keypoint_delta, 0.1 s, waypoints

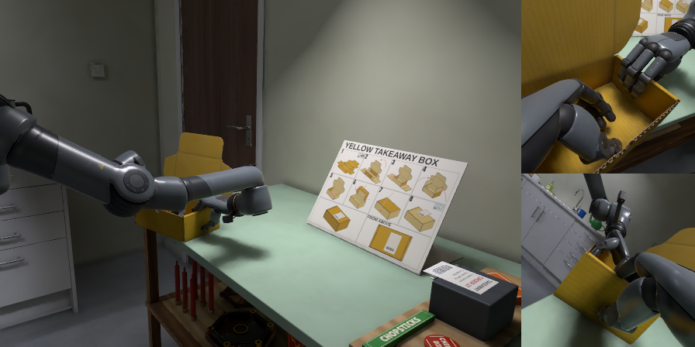R -166 425 1117, -43 84 32, -67 -54 51, 10, tips 17 36 123, 25 64 123, 6 60 124, -14 62 121. L -267 423 1153, 24 76 -60, -84 -16 -52, 26, tips 17 -26 124, 25 -68 125, 6 -69 125, -15 -69 121. Base. Camera 1261, 0 23 97, 100 -2 0

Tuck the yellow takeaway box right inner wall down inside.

R502516501489494503502504493t503514496i500493499m500498500r500497499 L501508499503501502495500497t500500500i500500500m500500500r499494502 B500500500
